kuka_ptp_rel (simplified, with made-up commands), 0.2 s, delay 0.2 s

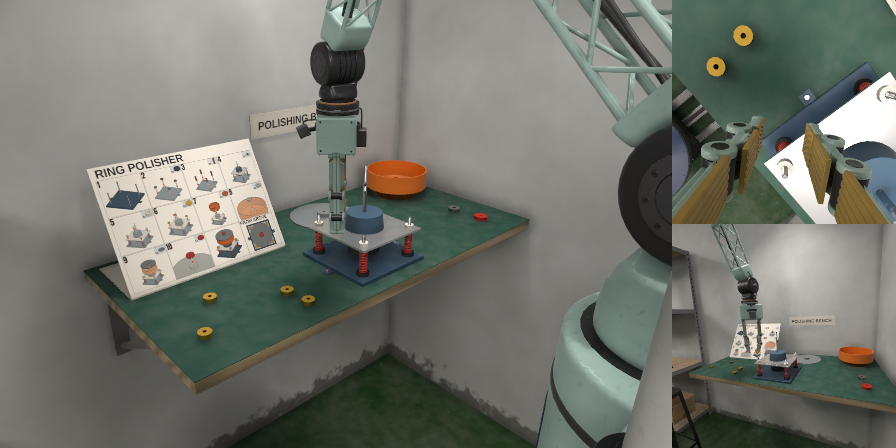R joints 12 44 109 -1 27 -55, 747 -152 157, 0 -1 -100, 70 -72 0, 44. Torso joints 227. Base. Camera -85 608 625, 68 -62 -39, -67 -74 1

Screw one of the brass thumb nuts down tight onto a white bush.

PTP_REL {A1 -2.63, A2 1.53, A3 0.11, A4 0.22, A5 -2.09, A6 -5.17}
